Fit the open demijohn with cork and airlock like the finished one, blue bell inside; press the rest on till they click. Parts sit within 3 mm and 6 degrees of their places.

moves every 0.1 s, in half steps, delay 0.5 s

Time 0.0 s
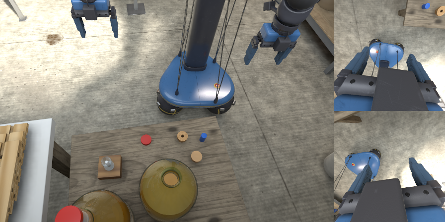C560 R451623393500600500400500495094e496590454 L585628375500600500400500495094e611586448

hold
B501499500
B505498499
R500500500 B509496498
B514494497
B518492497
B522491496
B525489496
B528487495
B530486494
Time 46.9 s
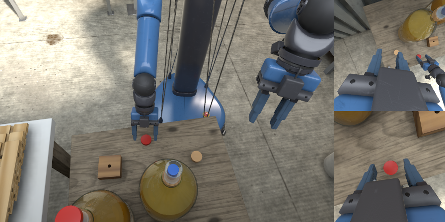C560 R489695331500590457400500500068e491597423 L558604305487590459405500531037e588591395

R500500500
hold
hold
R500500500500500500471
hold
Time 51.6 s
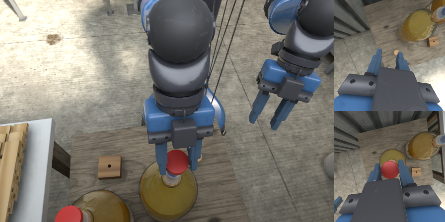C560 R509594277506590457401499485043e498578373 L558604305486590459405500531037e589591395

R499528498
R500536500
R500536500
R500528500
R500522500
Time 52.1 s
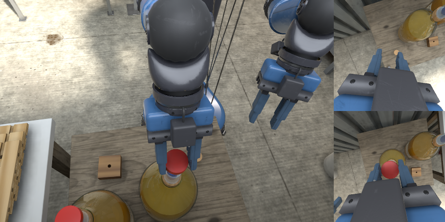C560 R509594277506590457401499485043e498578373 L558604305486590459405500531037e588591395

R500516500
R500514500
R500514500
R500518500
R500524500
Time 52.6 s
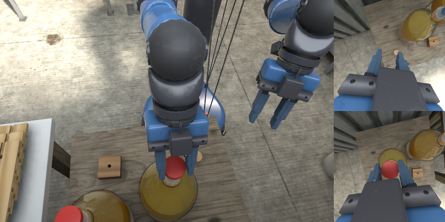C560 R509603277506590457401499485043e498580376 L558604305487590459405500531037e589591395

R500530500
R500536500
R500542500
R500540500
hold
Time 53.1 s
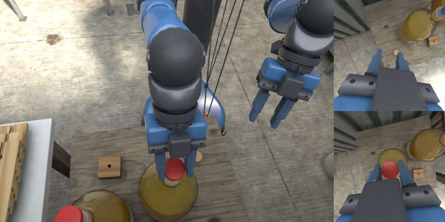C560 R509605277506590456401499485043e497581377 L558603306486590459405500531037e588591395

hold
R500522500
R500508500
R500500500
R500496500
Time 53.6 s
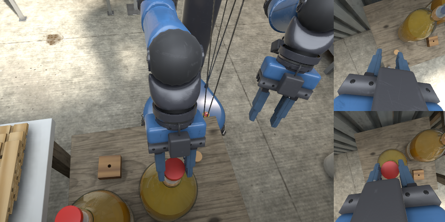C560 R509606277506589454401499485043e497581377 L558603306486590458405500531037e589591395

R500494500
hold
hold
hold
R500498500
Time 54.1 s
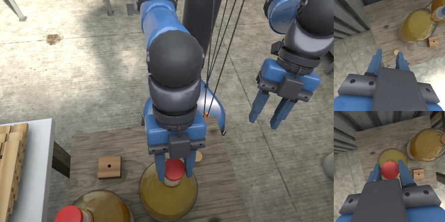C560 R509606277506590456401500485043e497581377 L558604305487590459405500531037e589591395

hold
hold
hold
R500500500
hold
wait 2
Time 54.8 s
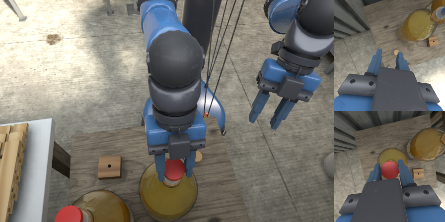C560 R509606277506590457401500485043e497581377 L558604305486590459405500531037e588591395

hold
hold
hold
hold
R500500500500500500515
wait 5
R501496502500500500536
R500482509
R497466517
R496466529
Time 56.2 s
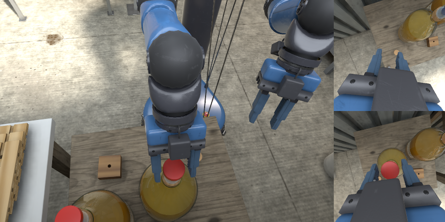C560 R509606277506590457401500485058e497581377 L558604305486590459405500531037e589591395

R494476543
R491484569
R486488591
R486490600
R486490600
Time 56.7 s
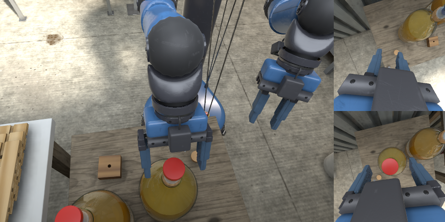C560 R509601279506590457401500485094e497581377 L558604305486590459405500531037e589591395

R489492579
R493494554
R497498526
hold
R500500500
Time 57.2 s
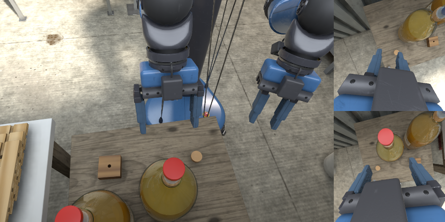C560 R506597301506590456401500485094e496589390 L558604305486590459405500531037e589591395

hold
hold
hold
hold
hold
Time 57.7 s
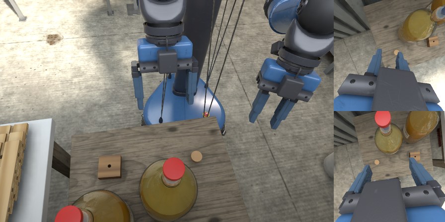C560 R504596311506590457401500485094e494593400 L558604305486590459405500531037e589591395

hold
hold
hold
hold
hold
hold
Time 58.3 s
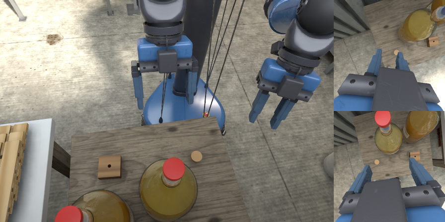C560 R504596311506590457401500485094e494593399 L558604305486590459405500531037e589591395

hold
hold
hold
R500500500
hold
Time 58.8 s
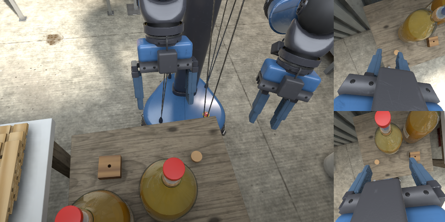C560 R504596311506590457401500485094e494593399 L558604305486590459405500531037e589591395

hold
hold
hold
hold
hold
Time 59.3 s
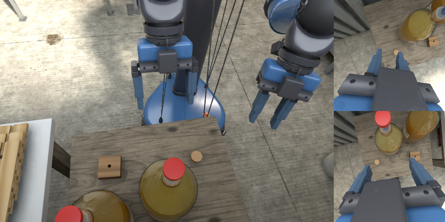C560 R504596311506590457401500485094e494593399 L558604305486590459405500531037e589591395

done
